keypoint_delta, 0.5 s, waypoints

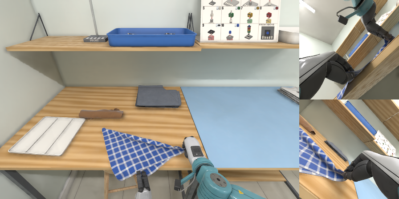R 151 489 355, 0 81 58, -1 -58 81, 0, tips 13 41 125, 20 50 125, 4 48 125. L -29 531 259, -18 22 96, 4 98 -21, 0, tips 15 -42 123, 21 -54 125, 4 -53 124. Base. Head 0 34. Camera 1316, 0 56 83, 100 0 0

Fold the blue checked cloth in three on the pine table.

Rt503518494i500490496m500496498 L499476506503519494502519498t501490496i499508497m500501500 B500500500 E501500
